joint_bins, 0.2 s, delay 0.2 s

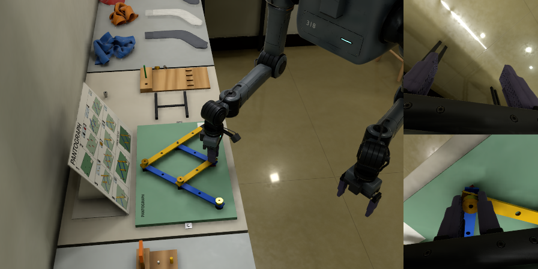R joints -4 1 -12 98 8 -94 64, 398 -182 58, -1 0 -100, 86 51 -1, 23. L joints -31 -3 9 130 14 -99 -23, 242 308 128, 0 0 -100, 0 100 0, 94. Torso joints 536. Base. Camera 1176 670 1220, -48 -56 -67, -76 65 0

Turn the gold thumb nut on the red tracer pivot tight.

132 129 119 124 167 128 181 1 128 128 128 128 128 128 128 255 128 128 128 128
